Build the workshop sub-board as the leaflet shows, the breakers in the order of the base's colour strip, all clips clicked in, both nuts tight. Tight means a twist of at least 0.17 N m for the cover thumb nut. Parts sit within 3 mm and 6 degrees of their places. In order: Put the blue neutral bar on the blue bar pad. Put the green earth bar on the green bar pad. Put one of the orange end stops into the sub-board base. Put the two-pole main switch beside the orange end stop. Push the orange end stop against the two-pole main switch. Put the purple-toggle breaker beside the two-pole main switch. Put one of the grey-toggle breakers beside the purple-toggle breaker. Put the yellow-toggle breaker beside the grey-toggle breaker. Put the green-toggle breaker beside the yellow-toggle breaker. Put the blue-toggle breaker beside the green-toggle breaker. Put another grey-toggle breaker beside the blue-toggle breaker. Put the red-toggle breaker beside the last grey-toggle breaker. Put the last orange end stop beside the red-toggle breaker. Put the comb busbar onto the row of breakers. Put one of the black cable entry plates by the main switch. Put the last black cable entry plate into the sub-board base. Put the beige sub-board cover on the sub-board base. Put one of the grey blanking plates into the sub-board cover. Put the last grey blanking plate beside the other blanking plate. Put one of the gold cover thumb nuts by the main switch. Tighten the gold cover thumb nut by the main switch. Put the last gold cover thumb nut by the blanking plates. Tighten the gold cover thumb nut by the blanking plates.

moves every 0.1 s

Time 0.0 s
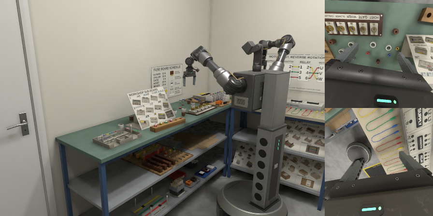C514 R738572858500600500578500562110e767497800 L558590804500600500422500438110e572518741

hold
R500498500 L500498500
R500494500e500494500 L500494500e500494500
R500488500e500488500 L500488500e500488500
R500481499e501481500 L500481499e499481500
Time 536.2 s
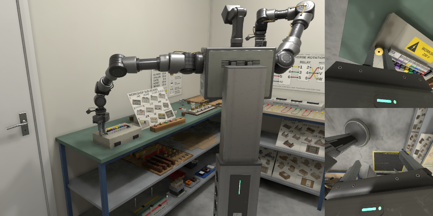C514 R663526683500600500543500590110e710454641 L402636620500600500551500586023e439526590

L500501502500561500500
L500501502500561500500
L500501503500560500500
L500501503500560500500e500502501
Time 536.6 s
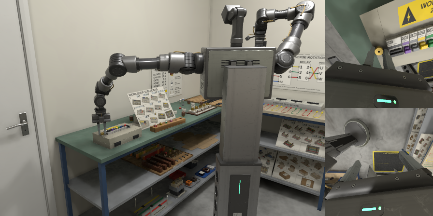C514 R663526683500600500543500590110e710454641 L402636620500600500598500522023e439525591

L501501503500560500500
L501501503501561500500
L501501503501560500500
L501501503501551500500
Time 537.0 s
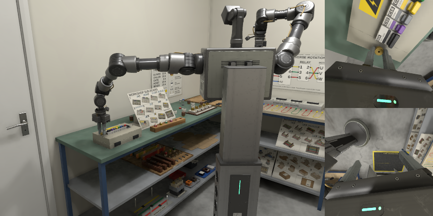C514 R663526683500600500543500590110e710455640 L402636620500600500584500446023e439525591

L502501503500539500500
L502501503500522500500
L502501503501510500500
hold
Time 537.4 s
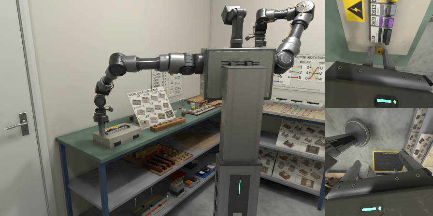C514 R663526683500600500543500590110e710455640 L402636620499600500566500425023e439524592

hold
L502501503501500499510
L502501503501500499505
hold
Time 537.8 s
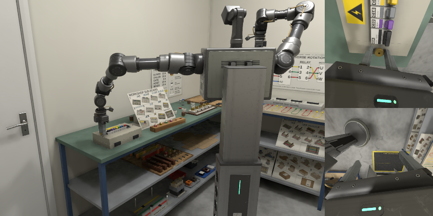C514 R663526683500600500543500590110e710455640 L402637621500600500566500425029e439525592

hold
L500499499500498500500
L500495499500488500500
L500490499500475500500
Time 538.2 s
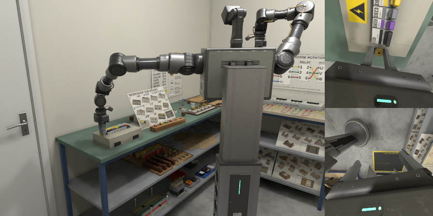C514 R663526683500600500543500590110e710455640 L402636621500600500573500431028e439524592

L500485500500460500500e500498490
L500484500500450500500
L500488501500444500500
L500494499499443500500
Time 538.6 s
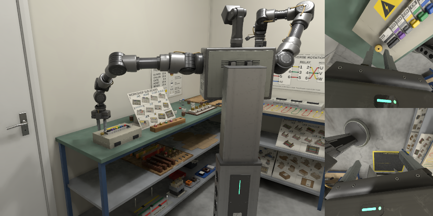C514 R663526683500600500543500590110e710455640 L402631621500600500600500492028e439523588

L500498500500443500500
L500500500500444500500
L500500500500444500500e500505498
L500500500500443500500
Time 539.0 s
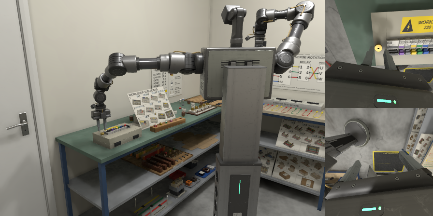C514 R663526683500600500543500590110e710454640 L402630621500600500577500564028e439524587

L501500500500443500500
L501500499499443500500
L500500500500443500500
L500500501500443500500e500506498
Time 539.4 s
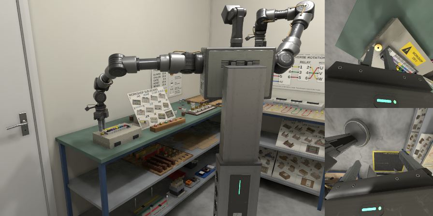C514 R663526683500600500543500590110e710454641 L402630621500600500510500599028e439525587

L500500500500443500500
L500499500500443500500
L500499499500443500500
L500500500500444500500
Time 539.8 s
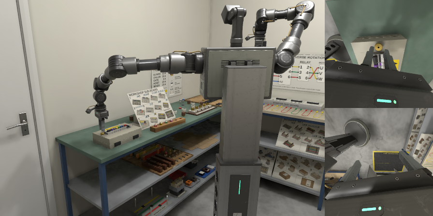C514 R663526683500600500543500590110e710454641 L402630621500600500446500584028e439527585

L500504500499443500500e501507501
L500508500499445500500e501508502
L500513501500452500500e500505506
L500516500500464500471e500500510
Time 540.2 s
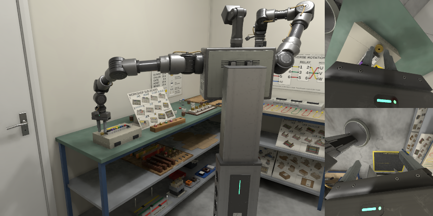C514 R663526683500600500543500590110e710455640 L402634621500600500402500520028e439529586

L500512500500479500500e499498510
hold
L501501500
L501501500500503500500
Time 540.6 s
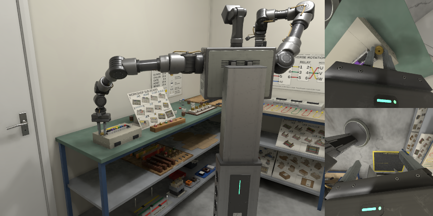C514 R664526683500600500543500590110e710454641 L402636621500600500400500508023e439529589

L501501500500513500500
L501501500500525500500
L501502500500540500500
L501502500500551500500
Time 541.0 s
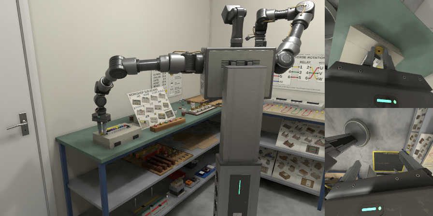C514 R664526683500600500543500590110e710454641 L402636621500600500410500544023e439528589

L500501500500557500500
L500501500500558499500
L500501500500558500500
L499501500500559500500
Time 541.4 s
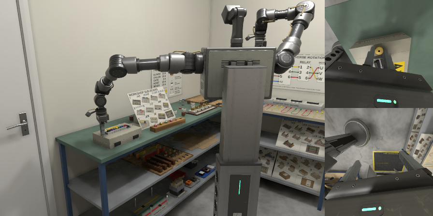C514 R664526683500600500543500590110e710454641 L403636621500600500466500594023e439527590

L499501501500559500500
L499501501500558500500
L499501502500558500500
L499501502500558500500
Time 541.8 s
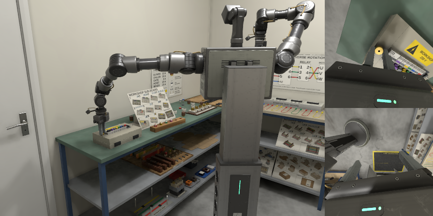C514 R664526683500600500543500590110e710454641 L402636620500600499542501591023e439525591

L499501502500558500500
L499501503501558500500
L499501503501559500500
L500501503501559500500
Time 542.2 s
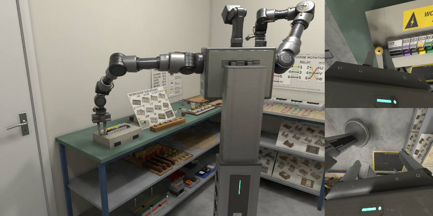C514 R664526683500600500543500590110e710454641 L402636620500600499593501536023e439525591

L500501504501559500500e500502500
L500501504501558499500
L501501504501558499500
L501501504501557500500
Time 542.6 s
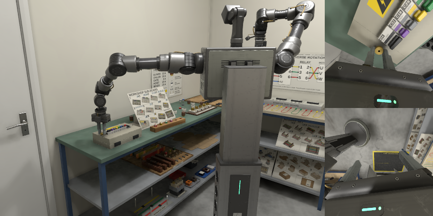C514 R663526683500600500543500590110e710454641 L402636620499600500592500461023e439524591

L502501504500549500500
L502501504500538499500
L502501504500522499500
L503501503501510499500
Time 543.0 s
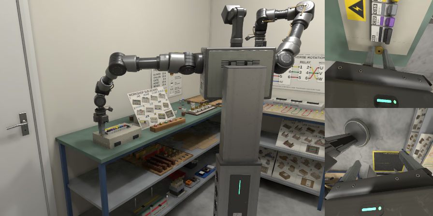C514 R663526683500600500543500590110e710454641 L402636620499600500568500427023e439524592

hold
hold
hold
L503501503500501499510
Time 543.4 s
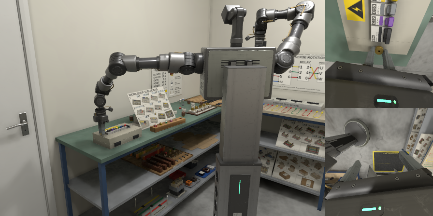C514 R663526683500600500543500590110e710454641 L402636620499600500567501425023e439524592

L503501503500501499505
hold
hold
hold
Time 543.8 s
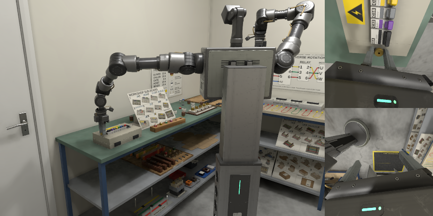C514 R663526683500600500543500590110e710454640 L402636621500600500566500425028e439524592

hold
L500498500501494500500
L500494500500482500500
L500489500500468500500
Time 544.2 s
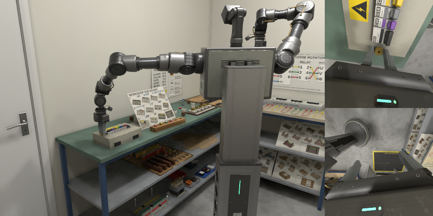C514 R663526683500600500543500590110e710454641 L402635621500600500577500436028e439524591

L500485501500455500500
Re501500500 L500486501500447500500e501499489
L500491500500444500500
L500496500500443500500
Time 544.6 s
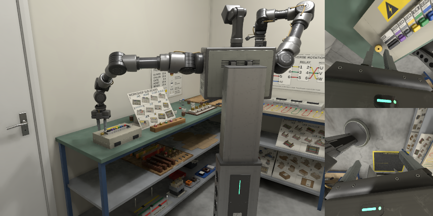C514 R663526683500600500543500590110e710454641 L402631621500600500600500492028e439523588

L500499499500443500500
L500500501500443500500
L501500500500443500500
L501500500500443500500
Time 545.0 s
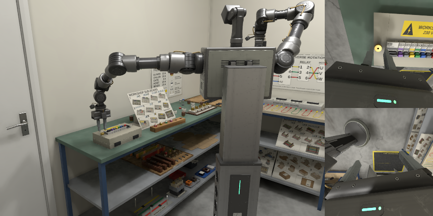C514 R663526683500600500543500590110e710454641 L402630621500600500570500571028e439523588

L501500499500443500500e500505497
L500500500500443500500
L500500501500443500500
L500500500499444500500
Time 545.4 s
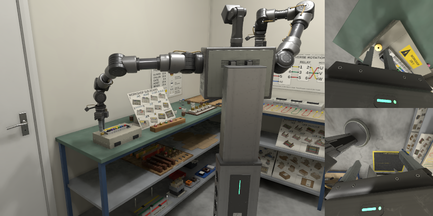C514 R663526683500600500543500590110e711454641 L402631621500600500501500600028e439525587

L500500500500443500500
L500499500500443500500e500505497
L500499499500443500500
L500501500500444500500
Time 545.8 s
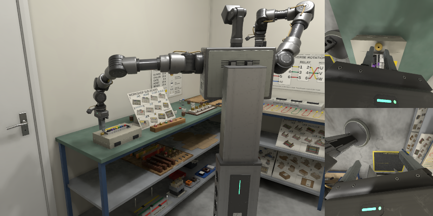C514 R663526683500600500543500590110e710454641 L402630621500600500431500572028e439526586

L500506499500443500500
L500511500500448500500
L500516501500457500500
L501515501500472500472
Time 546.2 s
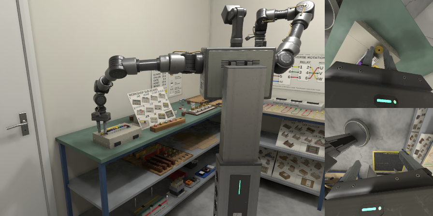C514 R663526683500600500543500590110e710454641 L402635621500600500401500515028e439528587

L501508500500486500500
L500502499
hold
hold
